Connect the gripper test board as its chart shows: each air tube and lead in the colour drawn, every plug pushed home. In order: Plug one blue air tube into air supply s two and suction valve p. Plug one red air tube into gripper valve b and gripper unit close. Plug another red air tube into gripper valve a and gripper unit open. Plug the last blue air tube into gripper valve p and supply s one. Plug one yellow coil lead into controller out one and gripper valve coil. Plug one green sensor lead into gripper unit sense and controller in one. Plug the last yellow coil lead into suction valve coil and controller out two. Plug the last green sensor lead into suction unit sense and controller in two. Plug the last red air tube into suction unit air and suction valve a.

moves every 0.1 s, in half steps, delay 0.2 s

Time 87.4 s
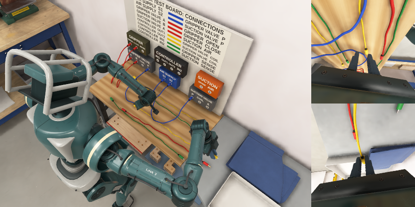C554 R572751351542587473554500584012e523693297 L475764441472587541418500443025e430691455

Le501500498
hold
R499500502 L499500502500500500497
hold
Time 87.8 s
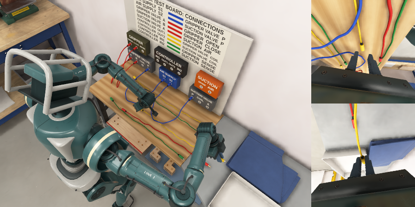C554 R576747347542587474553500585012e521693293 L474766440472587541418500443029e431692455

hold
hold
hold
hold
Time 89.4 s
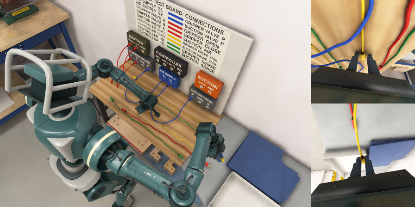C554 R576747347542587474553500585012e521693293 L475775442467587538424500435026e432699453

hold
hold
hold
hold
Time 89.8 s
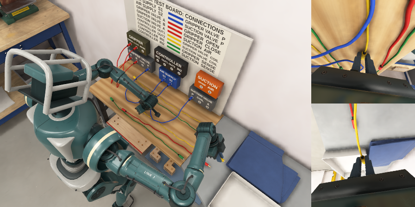C554 R576747347542587474553500585012e521693293 L475775442467587538424500435013e432699453

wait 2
R492494501500496500500 L499476502500502500500
R478486507501492498500 L493452500499506502500e494462513
R453470518501482498500 L473436500498516503500
R430458526501472498500 L450432501498526506500
R421454535503468500500 L437434506497532508500
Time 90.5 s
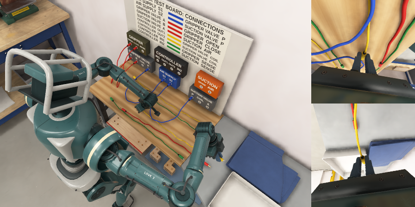C554 R574746348543587476550499587012e520693292 L474771442468587538422499437013e431696454

R424458537503470500500 L433440508496534509500
R430462543503472500500 L436444514496536509500
R434464548503472500500 L441446521497536510500
R434466558504470501500 L449448530497536510500e444452534
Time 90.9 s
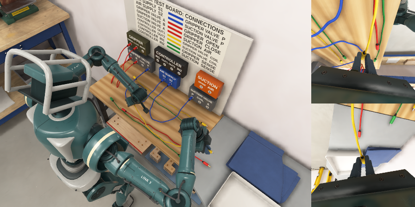C554 R559737354548587487531497595012e517694288 L462757442474586543411495455013e422685463

R434468568504468501500 L462450539497536510500
R436472580504468501500e526472546 L477454550497536510500
R439476589504468501500e531462559 L490458559500536510500
R443478594504470501500 L502464566500534510500
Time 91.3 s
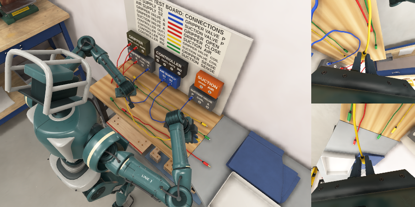C554 R545730366550587500509494599012e520692291 L452746448480586547403488481013e411675470

R448482598504472501500 L513468571501530508500
R454486600504474501500 L524474573500528507500
R456488604504474501500 L530480575501528506500
R459492603502474501500 L533486575503528507500
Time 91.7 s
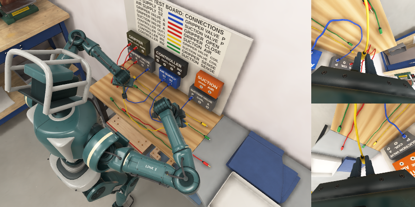C554 R532725385549586513488492599012e527684306 L451738461487585551402481505013e400670475

R460494604503474502500e511472591 L534492573503526507500e488500504
R462496605504476501500e503476588 L535500572501524506500e492502504
R465496605504476501500e498484592 L534504569502524504500
R465498605504476501500e493486589 L529510563502524504500
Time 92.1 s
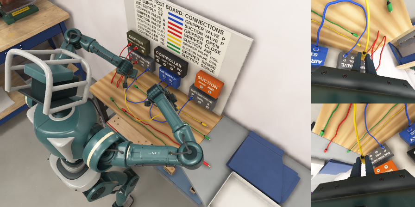C554 R523723407544586523470490595012e530678326 L458735477493584553406476524013e396670477

R466500606504478501500e490492586 L526518560502522504500
R467504604503478502500e486498586 L521526557502520504500
R468506607503478502500 L516530553502520504500
R469506606504478501500 L511536547503520502500
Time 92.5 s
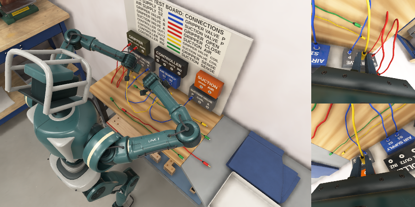C554 R515723429539586532454488588012e529675345 L464737491499584555412473539013e395672478

R469506606503480500500 L506542543503518502500
R471508607503480500500 L503546541503518502500
R472510605503478502500 L503550541502518504500
R476510603503480502500 L501554540502516504500
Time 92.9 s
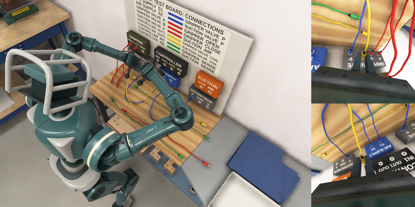C554 R508724452533586539442486580012e524676363 L466744502504583556419470551013e393677480

R482512598504482501500 L502552536503516502500e499522504
R491514582504484501500 L504544532503514502500e500520503
R501512560503486500500 L509532526502510501500e504518501
R506506533 L507518515
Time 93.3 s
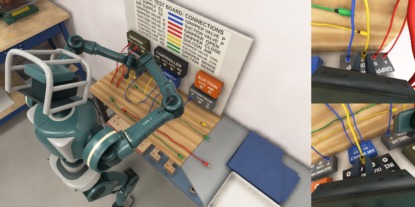C554 R502727474525586545431484570012e516679379 L466755510509582557427466559013e392683481

L502506504500502500500
hold
hold
hold
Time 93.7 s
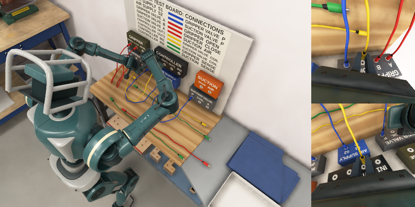C554 R502729482523585547427483566012e512682384 L468760514511581557430466563013e393686481

hold
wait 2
R512500501499500502500 L504498512500498500500
R522502503498500503500 L504496525
R523502506 L507498522
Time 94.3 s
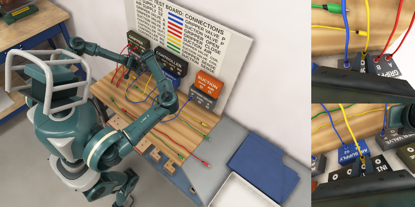C554 R502728482523585547427483566012e513682384 L467760514511581557430466563013e393686481

R515502510 L508500516
R509500511 L509500511
R509500509 L509500511
R507500507 L509500509
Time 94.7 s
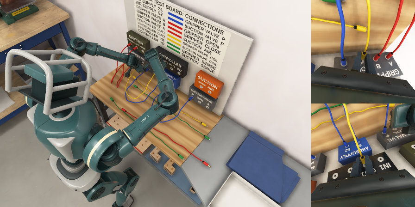C554 R506729483521586546427483566012e512683384 L469760518511581557430466562013e394687481

R507500507 L510500507
R507500507 L508500506
R505500506 L505500506
R507500505
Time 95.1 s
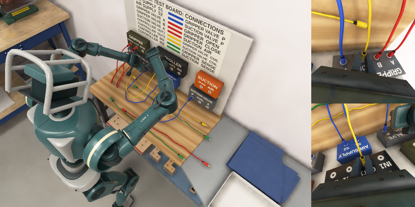C554 R508729485521586546427483566013e511683386 L471759520511581557430466562013e396688481

hold
hold
R509502509 L509500509
R515502513 L514500515
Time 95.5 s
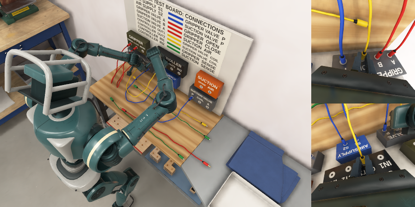C554 R508728486521586546427483566012e511683386 L471759521510581557429466562013e396688480

R516502516 L516500516
R517502517 L516500516
L512500514
hold
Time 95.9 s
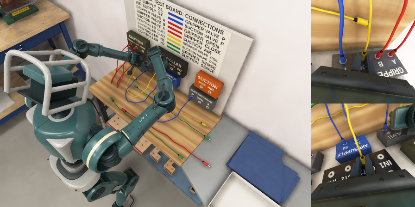C554 R509728486521587545427483566012e510684388 L472759522510582557429465562013e398689480

hold
R507500505 L504500505
R501500498 L498500499
R500500497
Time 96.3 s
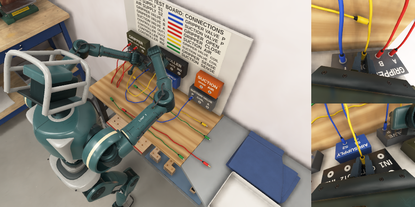C554 R509729487521587545427483566012e509684388 L472759522510582557430465562013e398689480

L500500497
hold
hold
R501500498500500500514 L498500499500500500514
R501500498500500500512 L498500499500500500511
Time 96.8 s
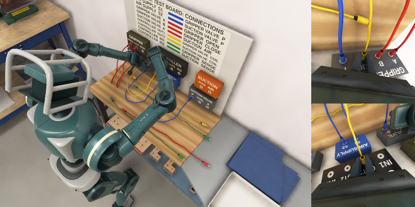C554 R509729487521586546427483566012e510683387 L472759522511581557429466562013e397689480

hold
hold
hold
hold
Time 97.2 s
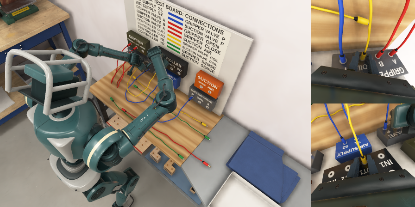C554 R509729487521586546427483566024e511684387 L472760522511581557429466562024e397689480

hold
R494478488 L498478486
R491460471500502500500 L495456472500498500500e493466500
R499458440498512499500 L499436467498490499500e496456495
R507472414497524498500 L504430473497482498500e507460490
R519496401497532498500 L510434480496478495500
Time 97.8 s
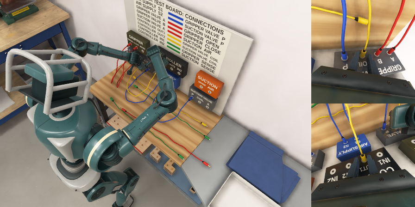C554 R508725484522586546427483566024e512681385 L471755519511581557429466562024e396685480

R525512395497534498500 L507446483495476494500
R525524395497534498500 L503460482495476494500
R525530395496536499500 L498468479497474493500
R524534394496536499500 L490480469497474493500
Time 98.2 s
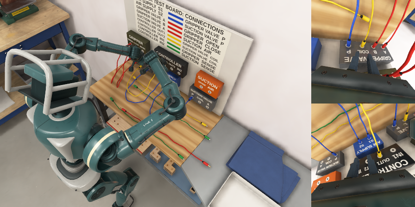C554 R511722464532586540442485580024e520676372 L473742514505583556420470552024e398679479

R524536394494536498500 L483490461496472492500
R521540395494536498500 L475498455496472492500
R517540397496538499500e517506448 L470504449497472493504e493488500
R517542397496538499500e514508449 L462514443499470492500e489490502
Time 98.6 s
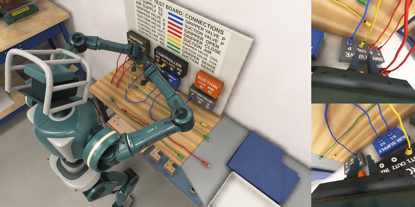C554 R517729442542586528463488592024e526677359 L471737508499584554410476536024e398676478

R517542397494538498500 L455520439497470490500e484496506
R517544397493536500500 L450526440497470490500e483502507
R516544398494536501500 L446528437499470492500
R515546396494538501500 L442532434499470492500
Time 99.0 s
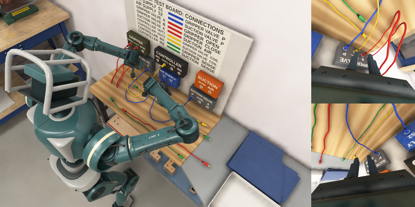C554 R520737421549586513489491599024e530679348 L463739496493585552403482516028e396675478

R514546397494538501500 L440536433499470492503
R515546400494538501500 L437540433499470492500
R515544400494538501500 L436542432500468493497e493514507
R515546400494538501500 L433542432501468491500e498512503
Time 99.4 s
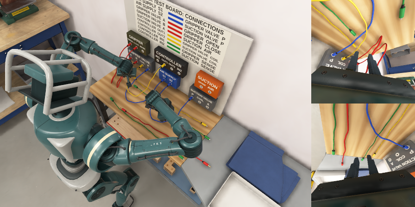C554 R524746399550587497516494599024e532684335 L452746482488586550401489495029e392677480

R515546400496536502500 L433544432501470491500
R516550406496536502500 L434548438500472493500
R516550416496534502500 L441550445500472493500
R515548437496526502500 L457550464502478494500
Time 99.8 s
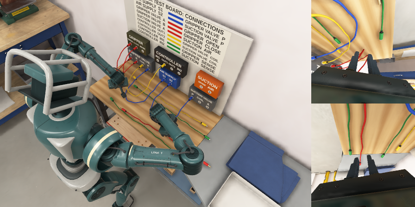C554 R527756378546587481542497591024e531690321 L438755468483586547404496473026e391680481

R510542458497518500500 L470544481502484497500
R507526480498510499500 L486526492
hold
hold
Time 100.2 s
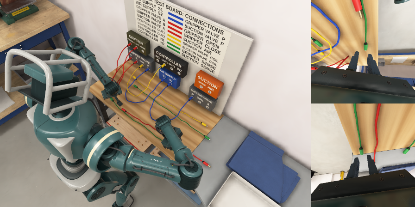C554 R530766364540587471559500581024e529694312 L428765459479586546409500458026e391688482

hold
R502508497 L498510503498498499500
R506520495 L494522505
R509532491500502500500 L491534506
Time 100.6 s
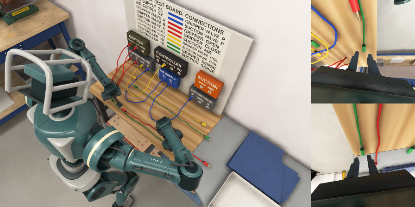C554 R530767363540587470560500580024e529695312 L428766459479586545410500457026e391689482

R509536494 L494540505500498500500e502518501
R505534496e501504508 L495536504e504518498
R501528498e503500510 L500528500e504516498
R500516500 L498516499e503510500
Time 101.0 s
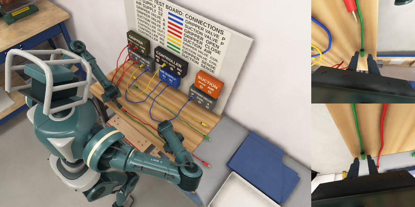C554 R532774361540586469561500579024e529697311 L426774460478587545411500455026e391692483

R500506500 Le504502498
L500506500
R500502500502500501475 L500506500497500500474
hold
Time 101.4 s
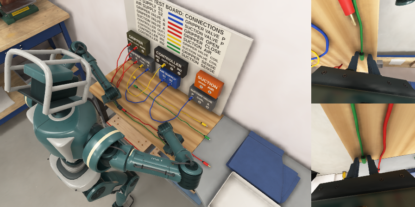C554 R532777361540586469561500579025e530697313 L426776460478586545411500455026e392694482

hold
L498506499500500500500
hold
R502502501500500500500
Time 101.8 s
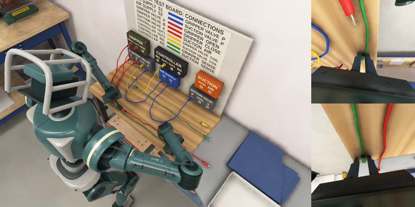C554 R532777361540587470561500579024e530696313 L426776460478587544410500455013e392694482

hold
hold
hold
R502502501500500500500
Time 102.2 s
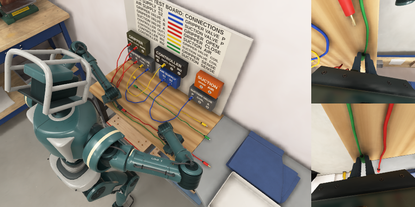C554 R532777361539587469561500579013e530697313 L426776460478587545410500455013e392694482

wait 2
R500478503501498498500 L499480502498502499500
R499450509501494498500 L499452504498506499500
R494426530504484498500 L501422516501516498500
R486418551505472496500 L503412524502526497500
R479420571506466495500 L507412532501530496500e442434503
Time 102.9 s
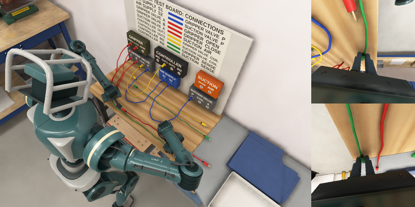C554 R532772362540587471560499580013e529695311 L426771461479587545410501457013e390691483

R474426582506464495500 L509418536501532496500
R472434588507464497500e511466557 L514428535502532497500
R468440590507464497500e508464565 L517438534502530497500
R463446594508466499500e506466568 L523446533501528496500
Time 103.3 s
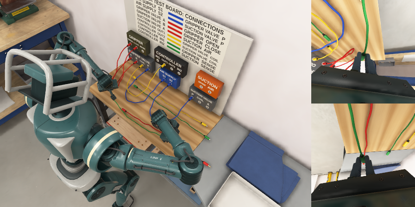C554 R528755376548586485540494591013e531690317 L427753466492587548403504477013e378678484

R460450594508466499500 L524452532501528496500
R459452596508468499500 L528458533501526496500
R459456596508468499500 L531464532501524496500
R458460597507470500500 L533470533500522497500
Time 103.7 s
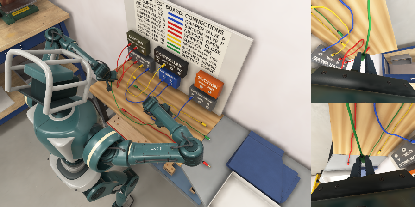C554 R520743395551586502516489598013e532683331 L432741473505587549400507498013e367673483

R456462599507470500500 L536472533500522497500
R455464601507470500500e483474569 L537476534501522496500
R455466601509470501500 L536480536501522496500
R457468602509470501500 L538484537498522496500e491498499
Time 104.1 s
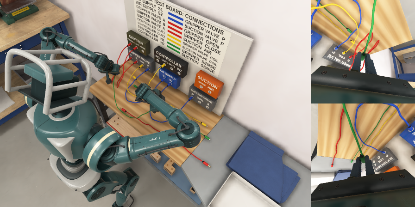C554 R511734416549585517493484598013e530678347 L438734480515587547402509515013e363672482

R459472603509470501500 L539486538498522496500
R460476604508468503500 L543486540500524497500
R462480605508468503500 L544488541500524497500
R465486608508468503500 L544490541498524496500
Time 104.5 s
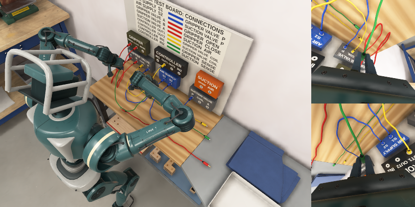C554 R502728437543584532473478594013e525675361 L446730488525586543406512531013e361672482

R470490611508468503500 L545492544499524494500
R476496613508466503500 L546492545499524494500
R480502611509466504500 L548494546498524496500e520504502
R488510607509468504500 L548496546500524497500
